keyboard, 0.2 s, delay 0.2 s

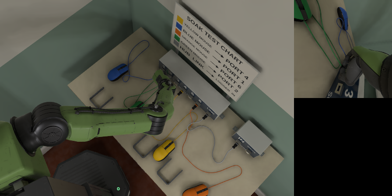R 82 1339 594, 46 81 37, -71 8 70, 2, tips 18 34 106, 19 58 108, 7 46 62, -10 43 56. Base. Camera 1376, -1 94 35, 100 1 0

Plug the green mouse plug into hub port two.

> x2
